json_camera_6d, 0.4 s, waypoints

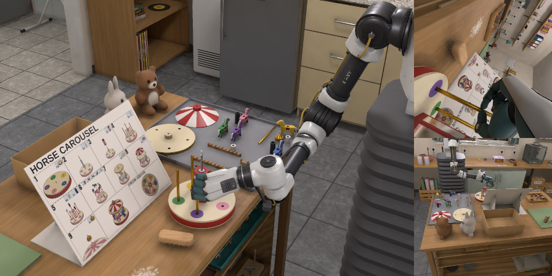R -34 134 1519, -71 -7 70, -65 43 -62, 0, tips 17 35 107, 19 53 108, 7 44 66, -10 41 59, -22 41 53. Base. Camera 1860, 0 -84 -54
{"arm": {"position": [-0.034, 0.134, 1.519], "rotation": [0.258, 0.899, 0.355, -0.653, 0.433, -0.622], "gripper": 0.000, "thumb": [0.017, 0.035, 0.107], "index": [0.019, 0.053, 0.108], "middle": [0.007, 0.044, 0.066], "ring": [-0.010, 0.041, 0.059], "little": [-0.022, 0.041, 0.053]}, "base": [0.000, 0.000, 0.000]}

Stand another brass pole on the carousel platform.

{"arm": {"position": [-0.034, 0.137, 1.522], "rotation": [0.259, 0.898, 0.355, -0.652, 0.433, -0.622], "gripper": 0.000, "thumb": [0.017, 0.038, 0.105], "index": [0.020, 0.050, 0.106], "middle": [0.007, 0.044, 0.065], "ring": [-0.010, 0.041, 0.059], "little": [-0.021, 0.040, 0.054]}, "base": [0.000, 0.000, 0.001]}
